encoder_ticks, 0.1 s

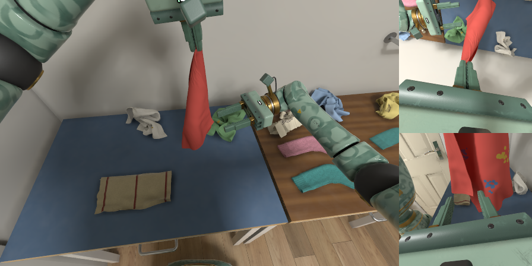R joints 49 26 -41 68 153 -101 -55, 491 -73 986, -27 94 -20, 96 27 -1, 50. L joints 96 11 -59 94 126 -140 -52, 502 9 1205, 35 -14 -93, 4 99 -14, 2. Torso joints 353. Base. Head 0 52. Camera 136 0 1382, 62 0 -79, 0 -100 0
2610,2345,1580,2827,3788,902,1426,50,3143,2176,1381,3114,3480,453,1452,2,353,0,0,2048,2049,2639

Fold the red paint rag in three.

2609,2322,1576,2831,3762,926,1426,50,3142,2176,1381,3114,3480,453,1451,4,353,0,0,2048,2049,2640
